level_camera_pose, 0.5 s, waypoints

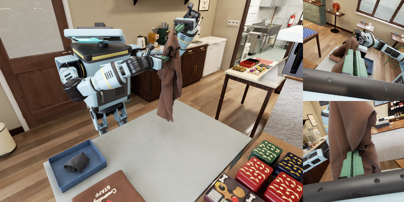R 78 262 876, 73 3 69, 69 1 -73, 2. L 130 134 934, -55 27 -80, -83 -1 56, 4. Base. Camera 1649, 0 51 86, 100 0 0
R520566469573503569569501427002 L532534484445527420417499556004 B500500500

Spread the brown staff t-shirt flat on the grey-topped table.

R519564469573503569569501427000 L532532484446526420417500556004
